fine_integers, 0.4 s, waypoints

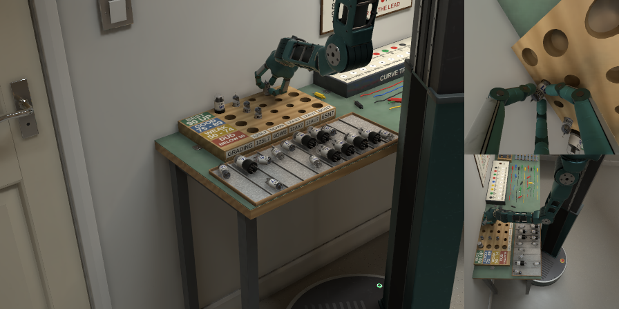R 236 -434 67, 31 -48 -82, 52 81 -28, 21, tips 0 -20 152, 14 8 150, -17 10 152. Base. Camera 450 1356 859, -4 -87 -49, -100 8 -4
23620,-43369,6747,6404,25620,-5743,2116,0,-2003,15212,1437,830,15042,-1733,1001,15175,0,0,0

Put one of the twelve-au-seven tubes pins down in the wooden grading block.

23702,-43393,6326,6417,25706,-5720,557,0,-1774,15078,1436,856,15039,-1386,774,15006,0,0,2
